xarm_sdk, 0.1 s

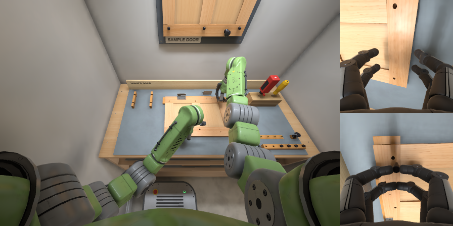R 650 -334 63, -1 0 -100, -100 0 1, 8, tips 18 -12 130, 18 13 130, -18 6 130, -18 -6 130. L 424 -81 66, 26 -1 -97, -97 0 -26, 69, tips 19 42 147, 18 -43 146, -18 -43 147, -18 42 146. Base. Head 0 56. Camera 106 -2 705, 56 0 -83, 0 -100 0
right.set_servo_cartesian([649.6, -334.1, 62.8, 179.4, -0.2, -89.9])
right.set_gripper_position(56)
right.move_thumb(17.9, -11.7, 130.1)
right.move_index(18.4, 12.6, 129.9)
right.move_middle(-18.4, 5.7, 129.8)
right.move_ring(-18.4, -5.9, 129.8)
left.set_servo_cartesian([424.0, -80.8, 65.9, -164.8, -0.3, -90.3])
left.set_gripper_position(465)
left.move_thumb(18.5, 42.4, 146.5)
left.move_index(18.4, -42.6, 146.5)
left.move_middle(-18.4, -42.8, 146.5)
left.move_ring(-18.4, 41.8, 146.1)
base.move(0.0, 0.0, 0.0)
head.move(-0.1, 56.0)

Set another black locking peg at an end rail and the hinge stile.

right.set_servo_cartesian([655.8, -331.4, 54.0, 180.0, -0.1, -89.9])
right.set_gripper_position(0)
right.move_thumb(18.3, -3.5, 125.2)
right.move_index(18.4, -1.3, 122.5)
right.move_middle(-18.4, -7.3, 121.8)
right.move_ring(-18.4, 7.1, 120.8)
left.set_servo_cartesian([423.6, -81.0, 66.0, -164.8, -0.3, -90.3])
left.move_thumb(18.5, 42.3, 146.4)
left.move_index(18.4, -42.4, 146.5)
left.move_middle(-18.4, -43.0, 146.5)
left.move_ring(-18.4, 42.1, 146.1)
